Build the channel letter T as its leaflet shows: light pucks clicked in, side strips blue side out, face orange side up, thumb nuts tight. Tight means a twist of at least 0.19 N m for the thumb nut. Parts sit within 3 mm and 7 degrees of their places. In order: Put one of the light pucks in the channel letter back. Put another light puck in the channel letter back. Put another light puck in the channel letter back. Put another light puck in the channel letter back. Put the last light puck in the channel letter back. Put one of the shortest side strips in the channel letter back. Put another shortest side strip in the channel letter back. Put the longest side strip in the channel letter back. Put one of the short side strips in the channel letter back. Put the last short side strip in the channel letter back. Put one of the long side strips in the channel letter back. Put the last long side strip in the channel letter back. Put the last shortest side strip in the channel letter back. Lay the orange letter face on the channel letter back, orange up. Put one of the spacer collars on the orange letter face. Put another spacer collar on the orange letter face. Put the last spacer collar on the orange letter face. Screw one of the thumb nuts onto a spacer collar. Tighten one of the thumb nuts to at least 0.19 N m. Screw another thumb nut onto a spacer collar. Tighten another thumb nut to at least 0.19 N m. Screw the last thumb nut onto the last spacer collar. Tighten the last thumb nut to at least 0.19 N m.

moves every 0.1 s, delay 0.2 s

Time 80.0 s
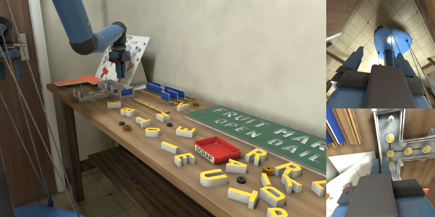C519 R450569588500600500434501425014e429521511 L332566552500600500595500468094e307520478

R511499493499460500500
R511500493499458500500
R511500492500458500500
R511500492500458500504
R511500493500458500506
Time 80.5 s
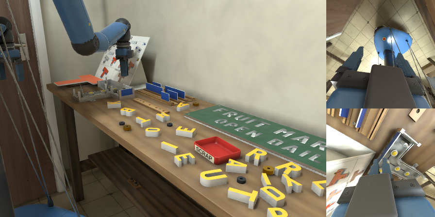C519 R455568584500600500497500400012e431522509 L332566552500600500595500468094e307520478

R511499494500458500500
R511500493500458500507
R511500493500458500500
R511500493500458500500
R512500493500458500500
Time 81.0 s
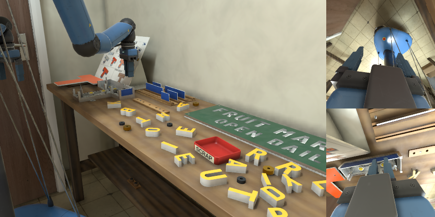C519 R461568580500600500569500428019e432522507 L332566552500600500595500468094e307520478

R514500494500458500503
R522500501500458499500
R531501510500458499500
R540502518499458500500
R546503522499459500500
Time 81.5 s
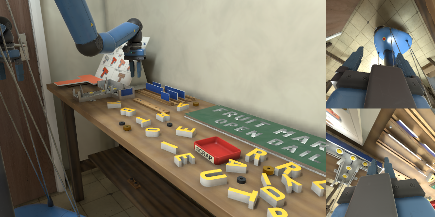C519 R472569580500600500600500499022e437520509 L332566552500600500595500468094e307520477

R544506522500463500500
R537510518501469500500
R522512511501480499500
R509512505501491499500
R502508501
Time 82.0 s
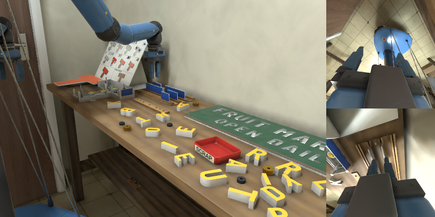C519 R493573590499600500582501557022e450508523 L332566552500600500595500468094e307520477

hold
hold
hold
R500504500
R500509500500499500500
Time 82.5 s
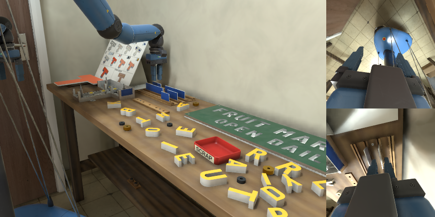C519 R493576590500600500581500559022e451507523 L332566552500600500595500468094e307520478

R500513500
R500514500
R500512499
R500508499
R500504500
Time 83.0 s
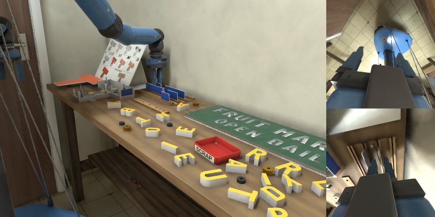C519 R493582590500600500580500559022e452506524 L332566552500600500595500468094e307520478

hold
hold
R500499500500500500478
hold
hold
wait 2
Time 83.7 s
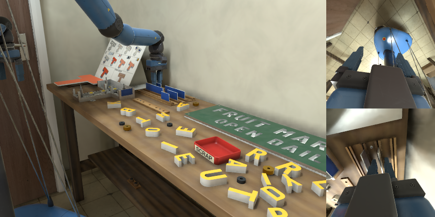C519 R493583590500600500580500559008e452506524 L332566552500600500595500468094e307520478

hold
hold
hold
R500495500
R500488500
R499476500
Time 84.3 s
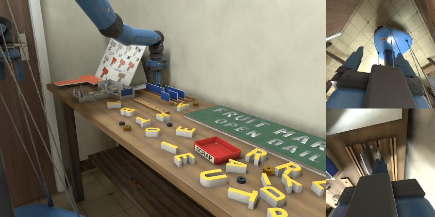C519 R493582590500600500580500559001e452506524 L332566552500600500595500468094e307520478

R498467499
R491466494
R482471489
R470484483
R460494478
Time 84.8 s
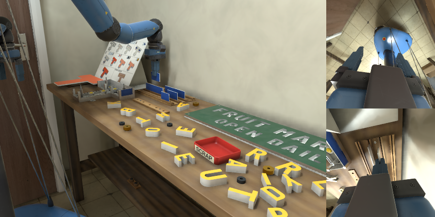C519 R490567588500600501581499559001e448511520 L332566552500600500595500468094e307520478

R456499475
R455500474
R456501474
R456501474
R456500474
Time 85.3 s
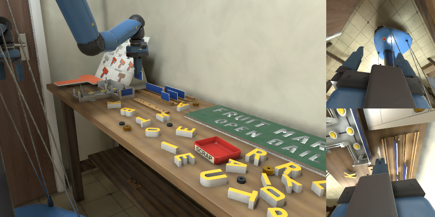C519 R467565575500600501581499559001e433523504 L332566552500600500595500468094e307520478

R457501476
R465506480
R474511485
R486513492
R495513497
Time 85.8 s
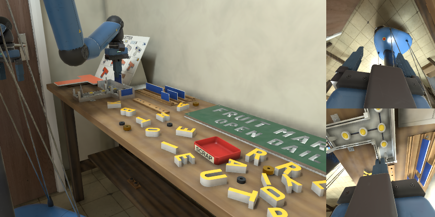C519 R447567563500600500581500559001e424528489 L332566552500600500595500468094e307520478

R500508500
hold
hold
hold
R500500500
R500502500
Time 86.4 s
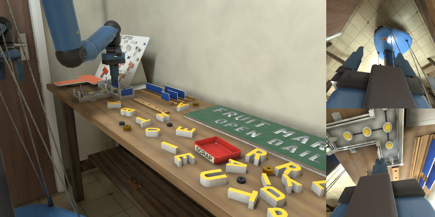C519 R446571562500600500581500559001e423529488 L332566552500600500595500468094e307520478

R500507500
R500512500
R500517500
R500519500
R500517499
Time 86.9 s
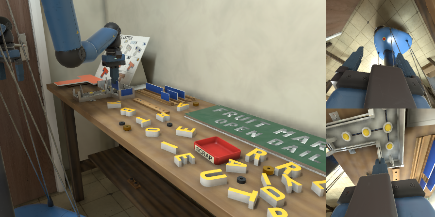C519 R446576563500600500581500559001e423529487 L332566552500600500595500468094e307520478

R500513499
R500509500
R500507500
hold
hold
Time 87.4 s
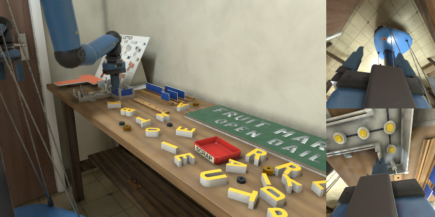C519 R446583562500600500581500559001e423529486 L332566552500600500595500468094e307520478

R500500500500500500510
R500500500500500500508
hold
hold
hold
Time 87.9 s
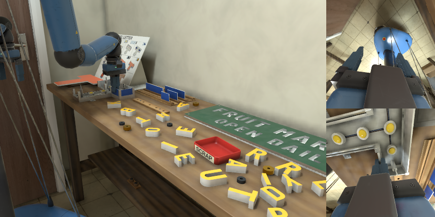C519 R446583562500600500581500559011e423529486 L332566552500600500595500468094e307520478

hold
R500500500
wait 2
R500493500
R500484500
R503473500
R509468498500500500505
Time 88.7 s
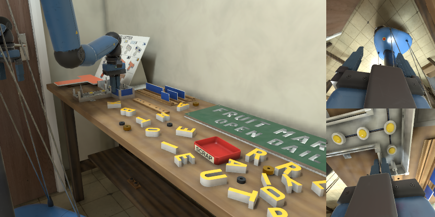C519 R446581562500600500581500559009e423529486 L332566552500600500595500468094e307520478

R522475495
R536486492499500500504
R546495490
R550500488
R551501488
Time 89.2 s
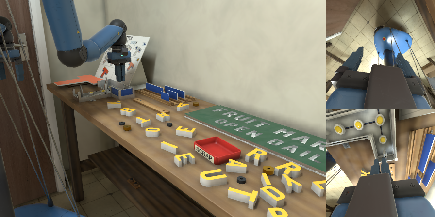C519 R458569560500600500581500559014e427528489 L332566552500600500595500468094e307520477

R552500488500500499505
R552501488
R551501488500500500507
R552501489
R551502489
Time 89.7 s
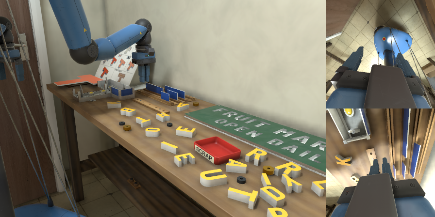C519 R486569553500600500581500559016e437525494 L332566552500600500595500468094e307520477

R545505490
R537509492
R523512495
R510512498
R502508499
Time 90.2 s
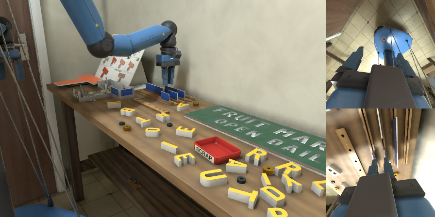C519 R511573548499600500580501559020e450521498 L332566552500600500595500468094e307520477

hold
hold
hold
R501504500
R501509501
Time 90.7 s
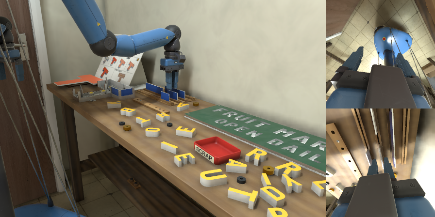C519 R511575548500600500581500559020e450521498 L332566552500600500595500468094e307520478

R501513501
R500514501
R500512500
R500508500
hold
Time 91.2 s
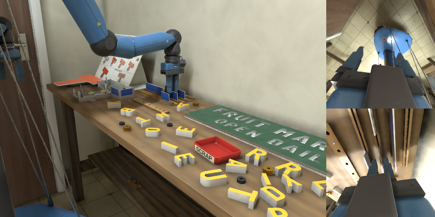C519 R512581548500600500581501559020e450521498 L332566552500600500595500468094e307520478

hold
R500500500500501499480
hold
R500500500500500500500
hold
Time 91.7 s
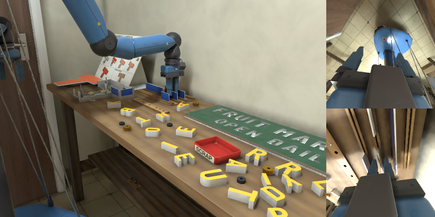C519 R512583548500600500581500559020e450521498 L332566552500600500595500468094e307520478

hold
hold
hold
hold
R500494500
R500487500
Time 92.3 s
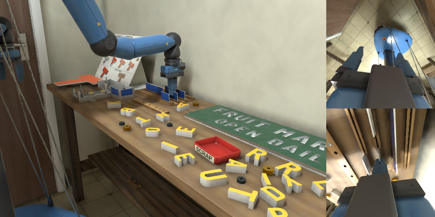C519 R512583548500600500581500559001e450521498 L332566552500600500595500468094e307520478

R499474500
R496464501
R486466507
R473474514
R458485522
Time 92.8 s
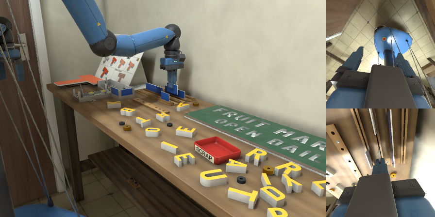C519 R511570549501600500581499559001e449521498 L332566552500600500595500468094e307520478

R448495527
R444500529
R444500529
R443500529
R444500529
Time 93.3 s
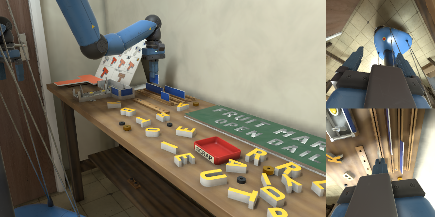C519 R485565562501600500581500559001e437524500 L332566552500600500595500468094e307520478

R443500529
R443499529
R443499530
R444500530
R444500530
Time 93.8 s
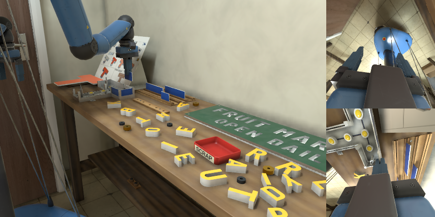C519 R451565579501600499581500559001e428524505 L332566552500600500595500468094e307520478

R446500529
R455505524
R466510518
R481512510
R494511503
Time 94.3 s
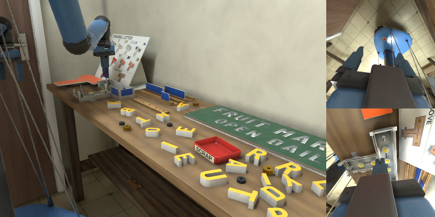C519 R424567593501600499581500559001e421520514 L332566552500600500595500468094e307520478

R500507500
hold
hold
R500500500
hold
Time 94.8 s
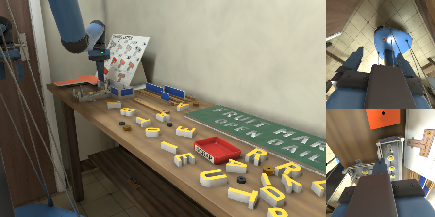C519 R423570594500600500581500559001e420520514 L332566552500600500595500468094e307520477

R500501500
R500503500
R500507500500499500500
R500511500
R500516500
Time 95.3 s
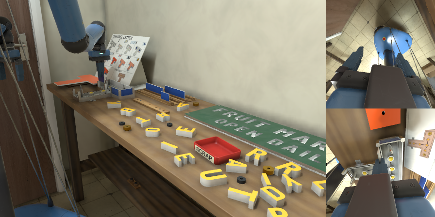C519 R423572594500600500581500559001e420520514 L332566552500600500595500468094e307520478

R500520500
R500517500
R500512500
R500509499
R500507499
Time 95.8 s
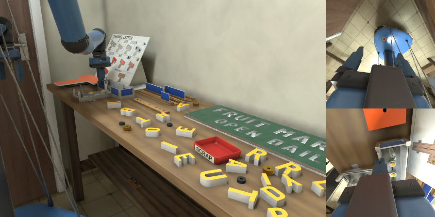C519 R423581594500600500580500560001e420520514 L332566552500600500595500468094e307520478

R500504500
hold
hold
R500501500500500500510
R500501500500500500508
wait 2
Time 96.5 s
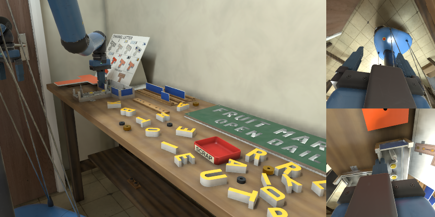C519 R423583594500600500580500559001e420520514 L332566552500600500595500468094e307520478

hold
hold
R500499500
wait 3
R500493500
R500485500
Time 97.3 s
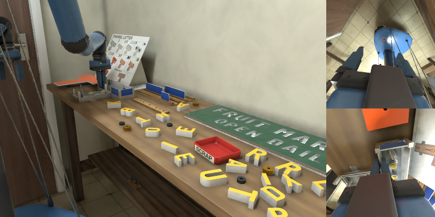C519 R423583594500600500580500559009e420520514 L332566552500600500595500468094e307520478

R502475499
R507468498500500500503
R519473494
R531484490500500500506
R541493488
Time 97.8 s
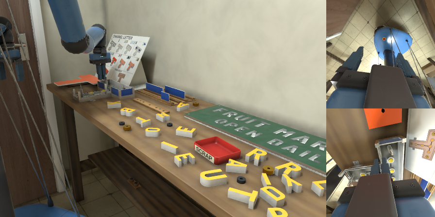C519 R427570593500600500580500559009e421520513 L332566552500600500595500468094e307520478

R546498487500500500508
R548500486
R548500486500500500503
R548500486
R548500485
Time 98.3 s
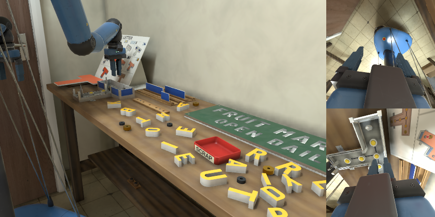C519 R449568586500600500580500559021e429521509 L332566552500600500595500468094e307520478

R548501485
R547502486
R548502486
R547503486
R541506488
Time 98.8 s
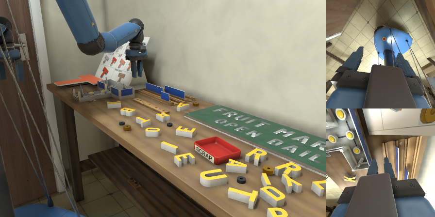C519 R475569579499600500580500559021e439520508 L332566552500600500595500468094e307520477

R533510490
R520512494
R509513498
R502508500
hold
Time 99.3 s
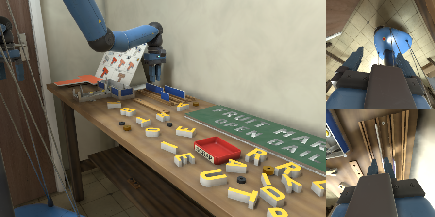C519 R493574573499600500580500559021e446518509 L332566552500600500595500468094e307520477

hold
hold
R497502504
R494506509
R494511510
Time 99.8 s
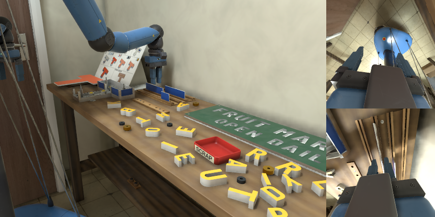C519 R493576574500600500580500559021e445518509 L332566552500600500595500468094e307520478

R495514508
R497514504
R499510501500501500500
R500505500
hold
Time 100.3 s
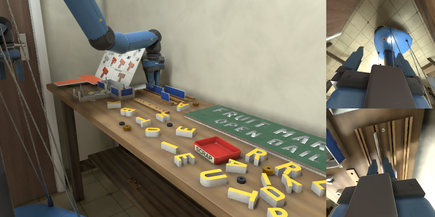C519 R490583578500600500581500559021e445517512 L332566552500600500595500468094e307520478

hold
R500499500500500500479
hold
hold
R500500499
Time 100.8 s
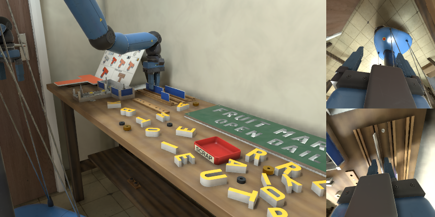C519 R490583578500600500581500559005e446517512 L332566552500600500595500468094e307520478

hold
hold
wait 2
R500495500
R500488500
R499475500
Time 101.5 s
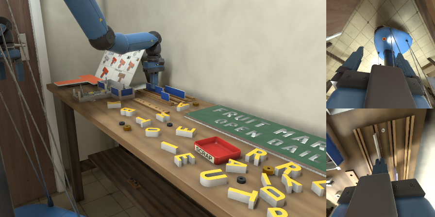C519 R490582577500600500581500559001e445517512 L332566552500600500595500468094e307520478

R497465499500498500500
R489465497500492500500
R477473494500485500500
R464484491499476500500
R454494488499469500500
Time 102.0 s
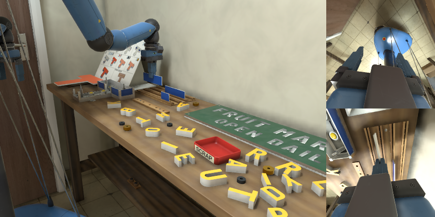C519 R483566576500600501570499571001e442519509 L332566552500600500595500468094e307520478

R450499487500467500500
R449500486500466501500
R450500486499466501500
R450500487499466501500
R450500487500466501500
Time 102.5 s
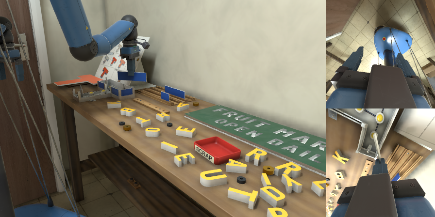C519 R456565568501600500514500599001e429526497 L332566552500600500595500468094e307520478

R450500487500467500500
R450500487500467500500
R452500487500468501500
R460505489500473501500
R470511492500480501500
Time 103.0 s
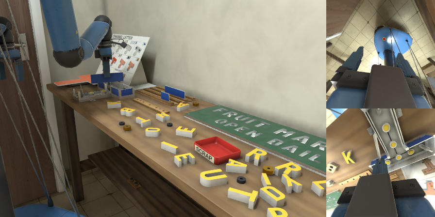C519 R432565561501600500458500591001e421529486 L332566552500600500595500468094e307520478

R484513496500489501500
R495512499500496500500
R499507500
hold
hold
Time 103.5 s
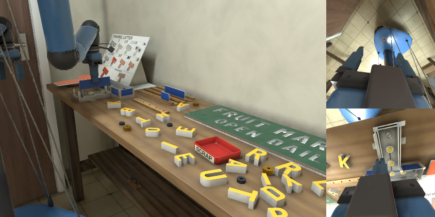C519 R423570559500600500441500581001e419530481 L332566552500600500595500468094e307520478

R500500500
hold
R500501500
R500502500
R500507500
R500512500
R500516500
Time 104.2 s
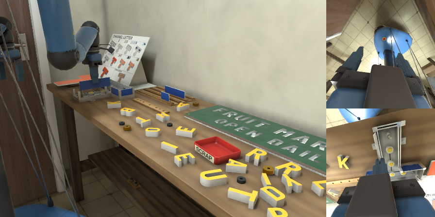C519 R423571559500600500441500581001e419530481 L332566552500600500595500468094e307520478

R500519500
R500517500
R500513500
R500509500
R500506500
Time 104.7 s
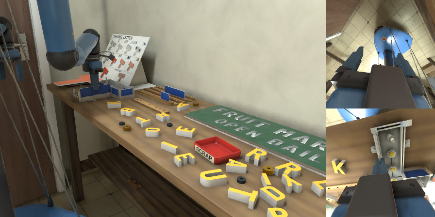C519 R423580559500600500441500581001e419530480 L332566552500600500595500468094e307520478

R500503500
hold
hold
R500501500500500500510
R500501500500500500508
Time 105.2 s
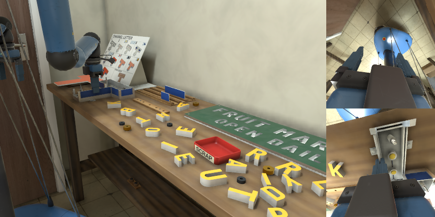C519 R423583559500600500441500581001e419530480 L332566552500600500595500468094e307520478

hold
hold
hold
hold
hold
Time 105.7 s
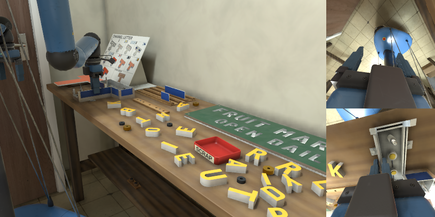C519 R423583559500600500441500581009e419530480 L332566552500600500595500468094e307520478

hold
hold
R500492500
R501484500
R504474500500502500500
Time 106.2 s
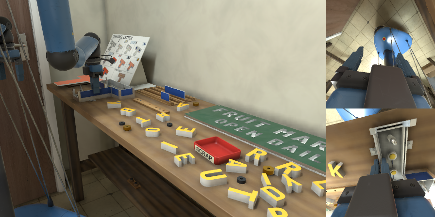C519 R423582559500600500441500581009e419530480 L332566552500600500595500468094e307520478

R511468500500505500505
R527474500500513500500
R544486499500521500504
R555495498500527500500
R561499498500529500500
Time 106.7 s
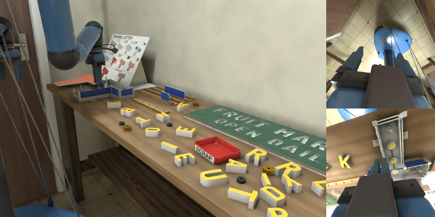C519 R432569559500600500453500588009e421529483 L332566552500600500595500468094e307520478

R564501498499530499500
R564501498499531499503
R563501498500531499500
R564501498500531499505
R564501498500530499500
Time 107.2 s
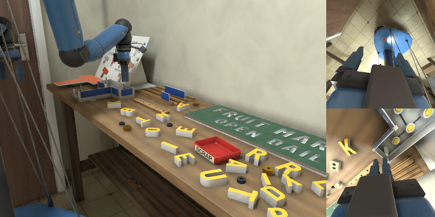C519 R465569558499600500507500600013e429528491 L332566552500600500595500468094e307520477

R563501498500530499500
R563502498500531499500
R563502499500530499504
R556505499500527499500
R546509499500522500500
